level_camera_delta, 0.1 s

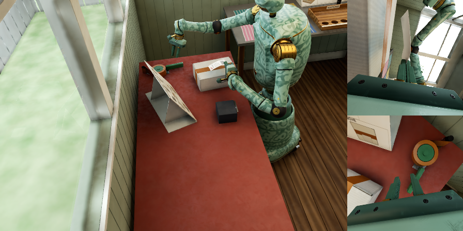R -121 1192 1829, -29 93 -22, -80 -11 59, 28. L 209 1175 1647, -17 -1 99, -1 -100 -1, 0. Base. Camera 1353, -8 70 71, 99 11 0

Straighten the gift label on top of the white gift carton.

R509487488504484496498 L499502501 B500500500
